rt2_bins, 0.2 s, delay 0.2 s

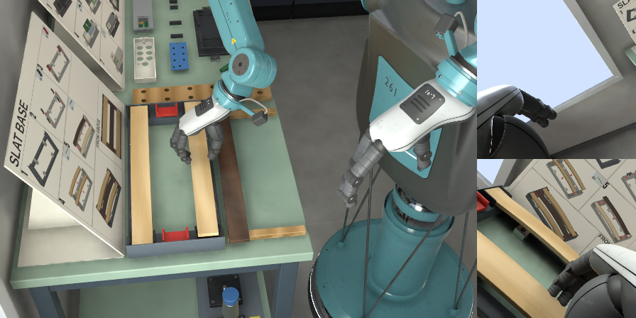R 527 -147 57, 2 3 -100, 95 -32 1, 31, tips 16 24 124, 21 70 125, 4 70 125. L 469 290 397, 0 0 -100, -100 0 0, 96, tips 15 12 123, 21 -106 124, 4 -106 125. Base. Camera 877 657 961, -33 -61 -72, -89 46 2

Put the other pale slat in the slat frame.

0 129 129 126 126 128 129 210 127 129 128 128 128 128 128 128 129 128 128 128 128 128 128 0 128 128 128 128 128 128 128 128 128 128 128 128
